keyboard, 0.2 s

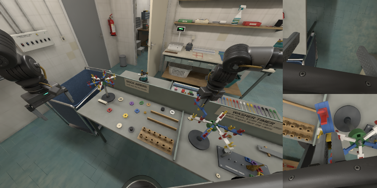R 361 429 365, -1 100 0, 100 1 8, 8. L -392 356 279, 0 100 0, -51 0 -86, 110. Base. Camera 1626, 0 69 73, 100 0 0

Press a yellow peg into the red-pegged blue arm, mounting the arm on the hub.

R> d11 f3 s5 q1 x8
